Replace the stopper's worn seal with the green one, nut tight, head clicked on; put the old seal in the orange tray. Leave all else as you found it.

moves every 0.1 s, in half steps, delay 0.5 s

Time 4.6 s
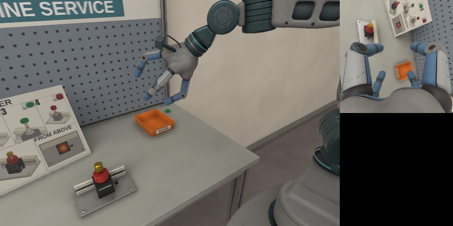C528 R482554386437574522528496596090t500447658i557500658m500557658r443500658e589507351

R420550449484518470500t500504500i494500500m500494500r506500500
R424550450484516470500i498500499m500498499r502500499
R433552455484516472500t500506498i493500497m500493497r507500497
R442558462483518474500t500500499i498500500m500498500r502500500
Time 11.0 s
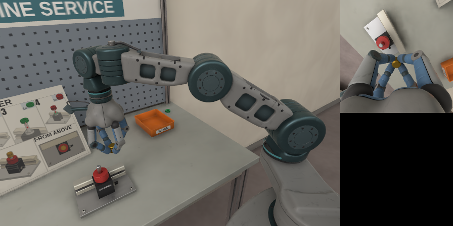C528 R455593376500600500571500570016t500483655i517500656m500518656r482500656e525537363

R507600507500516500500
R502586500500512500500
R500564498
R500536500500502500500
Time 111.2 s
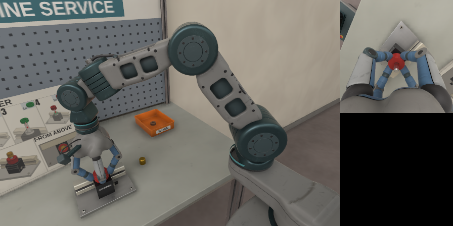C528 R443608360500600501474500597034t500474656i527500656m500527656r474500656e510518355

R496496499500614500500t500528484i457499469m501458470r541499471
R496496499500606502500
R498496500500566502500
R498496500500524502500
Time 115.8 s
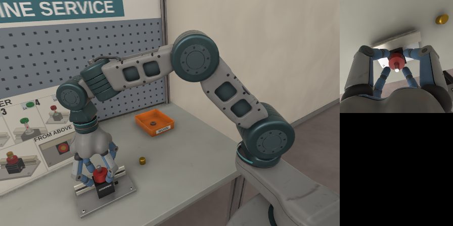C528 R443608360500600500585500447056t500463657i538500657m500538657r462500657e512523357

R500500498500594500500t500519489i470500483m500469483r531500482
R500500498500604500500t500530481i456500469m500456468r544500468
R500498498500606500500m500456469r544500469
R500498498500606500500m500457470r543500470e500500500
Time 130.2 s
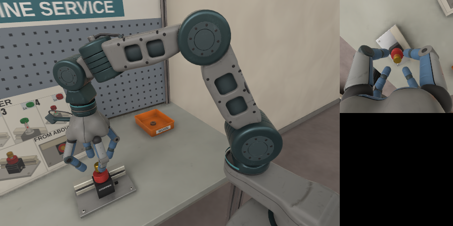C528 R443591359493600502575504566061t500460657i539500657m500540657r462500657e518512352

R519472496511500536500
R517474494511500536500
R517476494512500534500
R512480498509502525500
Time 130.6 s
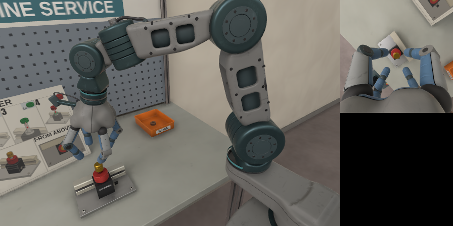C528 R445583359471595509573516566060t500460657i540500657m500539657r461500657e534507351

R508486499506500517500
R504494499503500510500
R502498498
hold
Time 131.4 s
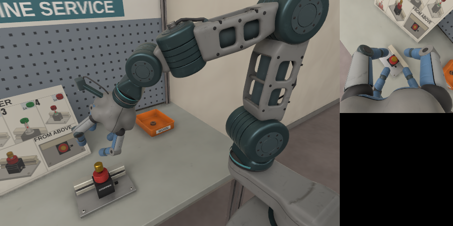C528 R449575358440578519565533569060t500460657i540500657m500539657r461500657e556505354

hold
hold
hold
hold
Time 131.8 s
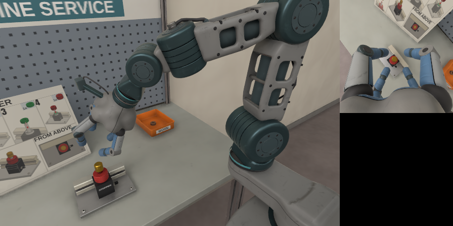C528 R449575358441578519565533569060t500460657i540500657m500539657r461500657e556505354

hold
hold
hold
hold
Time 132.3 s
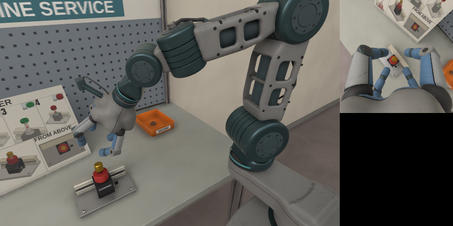C528 R449575358441578519565533569060t500460657i540500657m500539657r461500657e556505354

done
